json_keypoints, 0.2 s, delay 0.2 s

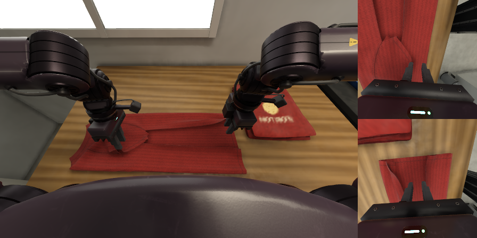R 333 -183 111, -7 0 -100, -100 0 7, 22. L 276 202 111, -28 0 -96, -96 0 28, 22. Base. Head 0 57. Camera 124 0 499, 54 0 -84, 0 -100 0
{"right": {"points": [341.5, -183.8, 230.6, 354.5, -183.5, 109.4, 312.1, -183.4, 112.3]}, "left": {"points": [309.3, 201.6, 226.5, 255.5, 201.8, 117.2, 296.1, 201.6, 105.4]}, "base": [0.0, 0.0, 0.000], "head": [-0.001, 1.001]}

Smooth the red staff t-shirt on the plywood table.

{"right": {"points": [359.4, -189.0, 229.1, 363.3, -188.8, 108.7, 342.8, -188.7, 109.8]}, "left": {"points": [309.1, 201.5, 226.4, 255.3, 201.8, 117.1, 296.0, 201.6, 105.3]}, "base": [0.1, 0.0, 0.000]}
